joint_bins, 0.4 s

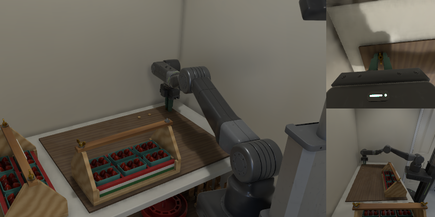R joints -5 84 11 0 85 78, 842 10 22, 0 1 -100, -96 -29 0, 14. Torso joints 455. Base. Camera -676 552 834, 85 -29 -45, -29 -95 5

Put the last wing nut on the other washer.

125 97 172 128 116 127 17 128 128 128 128
